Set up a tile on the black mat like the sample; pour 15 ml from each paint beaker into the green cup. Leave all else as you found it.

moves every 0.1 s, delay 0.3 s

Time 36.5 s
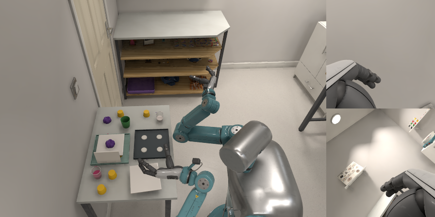C544 R548686505442492581581494558096t515488623i521606624m504606625e525758461 L489696383449492586585482549096t515512623i521394624m504394625e512750314

hold
R501498500 L500498500
R501495500e499495489 L501494500e503503510
R502490500e500492481 L502489500e506504516
R502485500e502488479 L503485500e509500516
R502481500500500501500e505485481 L502481500500500501500e511495513
R501478500e506481482 L501477500e512490513
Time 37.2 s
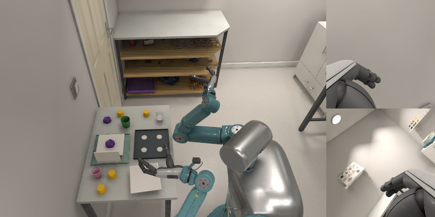C544 R548684505442492581581494558096t515488623i521606624m504606625e525756459 L489695383449492586585482549096t515512623i521394624m504394625e512751316

R501474500e506476483 L500473499e512486515
R500475499e506477485 L500474500e511485513
R500478500e507480488 L500478500e511485509
R500479500e508482490 L500480500e511486507
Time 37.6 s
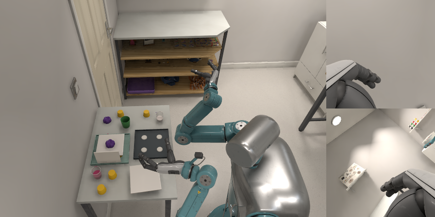C544 R549674505442491581581495558096t515488623i521606624m504606625e527747449 L490684383449492586586483549096t515512623i521394624m504394625e517747324

R500479500e508482491 L501479500e511485506
R500479500e508481491 L500478500e511484506
R500480500e508482491 L500480500e511485506
R500479500e508481492 L500480500e510484506
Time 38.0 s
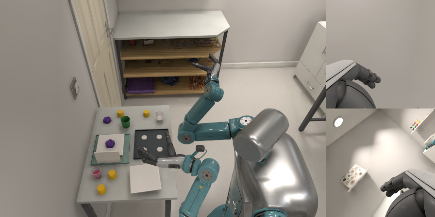C544 R549665505442492581581495558096t515488623i521606624m504606625e529740446 L490675383449492586586483549096t515512623i521394624m504394625e521742327

R500479500e508481492 L500480500e510484505
R500479500e508481492 L499479500e510483506
R499480500e508482493 L500479500e510483505
R499479500e507480493 L500479500e510482506
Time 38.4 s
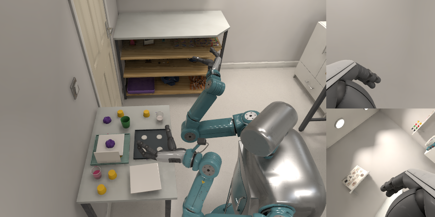C544 R549656505442491581581495558096t515488623i521606624m504606625e533732442 L490666383449492586586483549096t515512623i521394624m504394625e525735329

R499478500e507479493 L499478500e509482507
R500479500e507480494 L499480500e509483506
R500480500e507481494 L500480500e509482506
R499480500e507480494 L500480500e509482506
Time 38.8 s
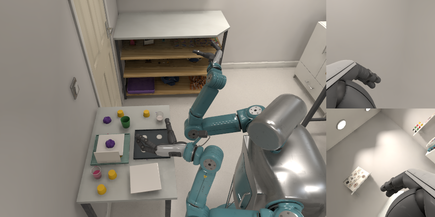C544 R549647505442492581581495558096t515488623i521606624m504606625e536724439 L490657383449492586586483549096t515512623i521394624m504394625e529727332

R499480500e507480494 L499480500e509482506
R499479500e506479494 L499480500e509482507
R499480500e506480494 L499481501e509482507
R499480500e506480494 L500480500e509482508
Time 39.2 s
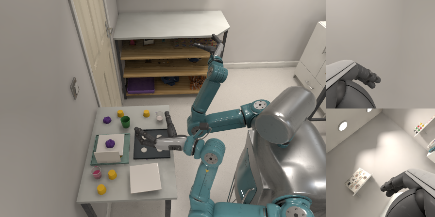C544 R549639505442492581581495558096t515488623i521606624m504606625e539715436 L489649383449492586586483549096t515512623i521394624m504394625e533720334

R500480500500500499500e506480494 L500481500e509482509
R499480500e506480494 L499480500e510482511
R499482500e506482493 L498482500e511483511
R499486500e507485493 L499486500500500499500e512486510
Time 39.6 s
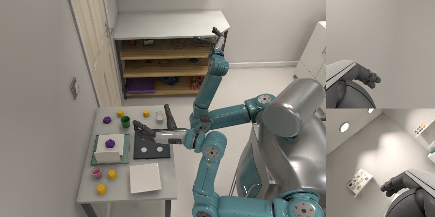C544 R548630505442492581581495558096t515488623i521606624m504606625e541706434 L489640383449492586586483549096t515512623i521394624m504394625e537712337

R499490500e505490494 L499491500e510491510
R499495500e503494495 Le508496511
Re500497496
hold
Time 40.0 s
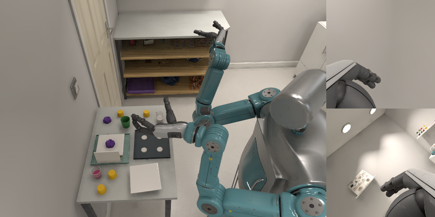C544 R548623505442492581581494558096t515488623i521606624m504606625e544699431 L489633383449492586585482549096t515512623i521394624m504394625e542705342

R500499500
hold
hold
B501498500
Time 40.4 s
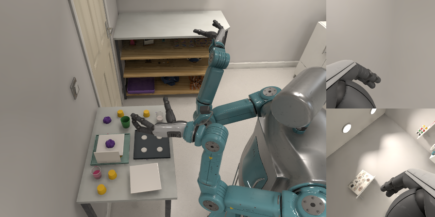C544 R548622505442492581581494558096t515488623i521606624m504606625e545697430 L488633383449493586585482549096t515512623i521394624m504394625e544705345

B504492501
B509485503
B514477504
B518470505
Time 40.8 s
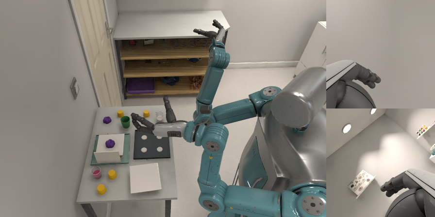C544 R548622506442492581581494558096t515488623i521606624m504606625e545697430 L488633383449492586585482549096t515512623i521394624m504394625e543704345

B522463506
B525458507
B528453508
B531448509
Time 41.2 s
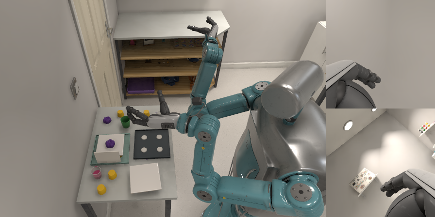C544 R539622518441492580580494559096t515488623i521606624m504606625e537697443 L481633395448492585585482550096t515512623i521394624m504394625e537704358

B533445510
B534443510
B535441510
B536440510
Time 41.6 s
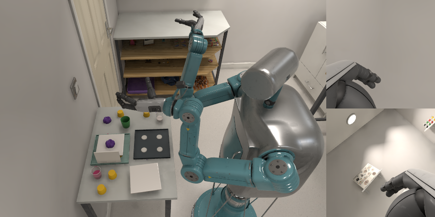C544 R525622536439492579579494561096t515488623i521606624m504606625e527697458 L471633412446492584583482552096t515512623i521394624m504394625e529704373

B535441510
B534443510
B533445509
B531448509
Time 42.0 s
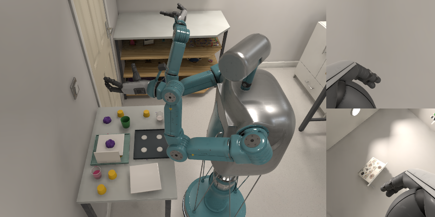C544 R507622560436492577577494563096t515488623i521606624m504606625e511697481 L456633434443492582582482555096t515512623i521394624m504394625e515704396

B528453508
B525458507
B522463506
B518470506
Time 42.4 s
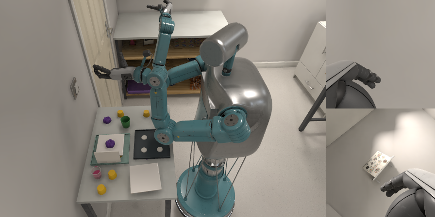C544 R489622582434492575575494566096t515488623i521606624m504606625e495697503 L442633454441493580580482557096t515512623i521394624m504394625e502704419

B513477504
B509484503
B505492501
hold
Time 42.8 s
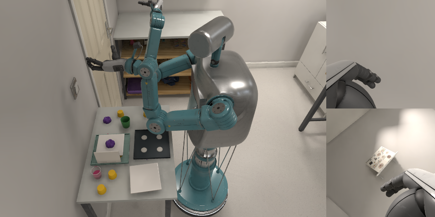C544 R477623595433492574574494567096t515488623i521606624m504606625e484697518 L433633467440493579579482559096t515512623i521394624m504394625e493704433

hold
hold
hold
hold
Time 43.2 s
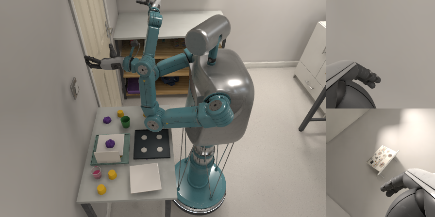C544 R475622597433492573574494567096t515488623i521606624m504606625e481697522 L431633469439492579579482559096t515512623i521394624m504394625e490704437

hold
hold
R499505498500498499500t500502501i500498501m500497500e502506501 L501506497499499499500t500498501i500502501m500503500e498502490
R497511495500496497500t500508501i500492501m500492500e504513504 L501513493497499497500t500492501i500508501m500508500e496504478
R494520489501494493500t500511501i500489501m500488500e507524508 L501524486493498495500t500489501i500511501m500512500e495506463
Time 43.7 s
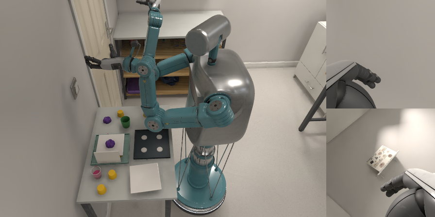C544 R475622597433492573574494567096t515488623i521606624m504606625e481697522 L431633469439492579579482559096t515512623i521394624m504394625e490704437

R490528485501491490500t500512500i500487500m500488500e511532513 L501534481491497493500t500488500i500513500m500512500e496506451
R484533482502488489500t500512500i500489500m500488500e515537520 L501542477489496491500t500488500i500511500m500512500e499506444
R478534480502487488500t500512500i500489500m500488500e517537527 L502545476488496490500t500488500i500511500m500512500e503503442
R472534479501487487500t500510500i500494500m500496500e518533531 L502547475487496489500t500490500i500506500m500504500e507501445
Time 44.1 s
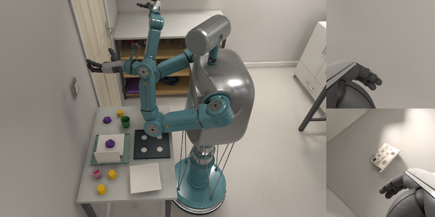C544 R474627595429495570570490571088t515495624i521597626m504599625e483702523 L431638466438499578577482561088t515505624i521403626m504401625e489706428

R468534479501487487500t500502500i500499500m500499500e518527533 L502548475487496489500t500498500i500501500m500501500e511505457
R467536479501486487500t500503500i500498500m500498500e520524534 L502547475488496489500t500497500i500502500m500502500e513511470
R469538479501486486500t501514499i500490499m500493499e521522532 L502547476488496489500t500486499i500510499m500507499e514513477
R472540479501486486500t500501500i500498500m500498500e522520528 L501547476487496489500t500499500i500502500m500502500e515512479
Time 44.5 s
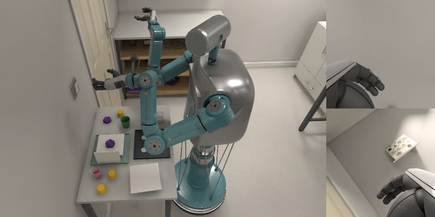C544 R465642586418506556554478581060t515509624i521584626m504585625e490718534 L432658456434520572570483569060t515490624i521416626m504415625e491708405

R475542478502486487500m500499500e524520521 L501547476487496489500t500503500i500498500e516512480
R478544478502486487500i500505500m500502500e525521510 L502547476487496490500e516511481
R480545479501486487500i500502500e526521502 L502547476488496490500i500498500e516510482
R483545479501486487500e527519500 L501547475488496489500e516509483
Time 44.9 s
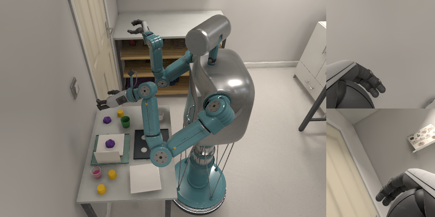C544 R451659576411522540531467589047t516518624i521578625m504581625e499728548 L433679445435543563563485576047t515482624i521422625m504419625e497713393

R486546479501487487500t500499500e527518501 L501548476487495489500e516508485
R490545480502487487500e527516503 L501548476487495490500e515507486
R493544480502487487500e527514504 L501548476488495490500e514506487
R495542480501486487500e525511505 L501547476488496489500
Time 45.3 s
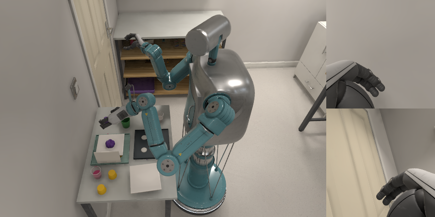C544 R443678566410538522506461592056t515512624i521583625m504583625e510736550 L434700434440563550557490582057t515489624i521417625m504417625e504718386

R497542480501486487500e524509506 L501548476487496489500
R500540481501487487500e522508507 L500548477487496490500
R502538481502487487500e520506505 L500547478488496490500
R504535482502487487500e520506499 L500544478489496491500
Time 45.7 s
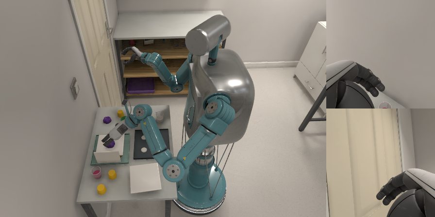C544 R440698557417555507481460589057t515511624i521583625m504583625e521742552 L435721423448579533550497587057t515489624i521417625m504417625e511720380

R504535481501486487500e517505499 L501540480490496492500
R498536480501486487500e510503503 L501529486492497494500
R489539480502487487500e502500505 L500519491495498496500
R484540480502487487500 L500509496498499498500
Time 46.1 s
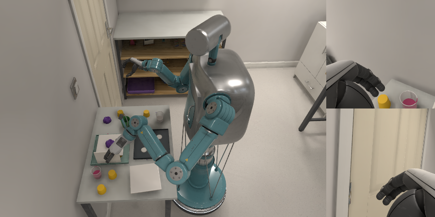C544 R441715548428570493457463582057t515511624i521583625m504583625e530745554 L435742413460590515545505589057t515489624i521417625m504417625e515722378

R484540479501487487500 L500503499
R484540478501487487500
R484539479501487488500
R485537481501487489500
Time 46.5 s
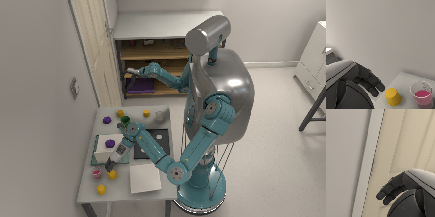C544 R438732539446582483435472571057t515511624i521583625m504583625e532746555 L436751408465594506542510590057t515489624i521417625m504417625e515723378

R487532483501489490500
R490524487501492492500
R494515491501495495500
hold
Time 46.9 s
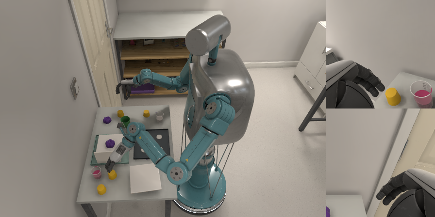C544 R432749530465591476419484556057t515511624i521583625m504583625e528745554 L436751408465594506542510590057t515489624i521417625m504417625e515723378

R499501499
R500500500
hold
R500501500 L500501500
